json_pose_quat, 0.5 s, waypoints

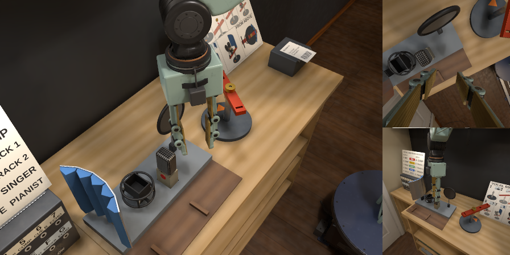R 784 455 1033, -9 2 -100, -85 -53 6, 55. Base. Camera 639 995 1711, 19 -64 -75, -96 -29 0
{"arm": {"position": [0.784, 0.455, 1.033], "rotation": [0.010, 0.873, -0.486, -0.044], "gripper": 0.055}, "base": [0.000, 0.000, 0.000]}

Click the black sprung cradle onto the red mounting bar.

{"arm": {"position": [0.909, 0.537, 1.020], "rotation": [-0.014, 0.974, -0.215, -0.065], "gripper": 0.058}}
